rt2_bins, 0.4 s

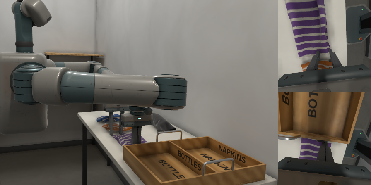R 482 -133 14, 0 0 -100, -100 -1 0, 2. L 481 135 14, 0 0 -100, -100 -1 0, 41. Base. Camera 49 -1138 445, 39 91 -16, 92 -39 4

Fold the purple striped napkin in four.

0 126 127 128 128 128 128 219 128 128 128 128 128 128 174 128 128 128
